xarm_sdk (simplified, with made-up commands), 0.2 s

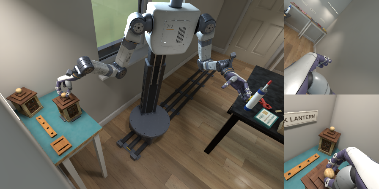R 282 -666 178, 31 -24 -92, -50 -86 5, 20, tips 15 28 124, 24 63 126, 6 63 125, -10 43 56, -22 42 51. L 528 206 319, 69 -71 -13, -72 -69 -1, 96, tips 15 12 123, 21 -106 124, 4 -106 125, -13 -107 122, -28 -104 102. Base. Camera 971 -423 815, -68 21 -70, 22 97 8
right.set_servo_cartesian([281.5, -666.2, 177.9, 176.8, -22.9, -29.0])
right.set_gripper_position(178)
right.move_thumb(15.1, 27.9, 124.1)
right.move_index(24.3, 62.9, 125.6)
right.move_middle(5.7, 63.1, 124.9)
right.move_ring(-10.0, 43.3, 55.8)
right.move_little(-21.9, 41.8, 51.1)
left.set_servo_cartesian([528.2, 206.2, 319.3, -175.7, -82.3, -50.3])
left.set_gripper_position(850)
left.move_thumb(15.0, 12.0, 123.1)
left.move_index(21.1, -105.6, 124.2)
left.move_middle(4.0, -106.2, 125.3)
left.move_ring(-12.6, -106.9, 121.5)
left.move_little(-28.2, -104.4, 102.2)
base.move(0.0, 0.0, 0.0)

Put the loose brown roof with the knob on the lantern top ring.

right.set_servo_cartesian([281.6, -666.2, 178.1, 176.8, -22.9, -29.0])
right.set_gripper_position(47)
right.move_thumb(18.4, 46.9, 118.6)
right.move_index(22.2, 50.9, 121.6)
right.move_middle(5.6, 56.0, 121.8)
right.move_ring(-10.1, 43.6, 55.6)
right.move_little(-21.2, 41.0, 51.0)
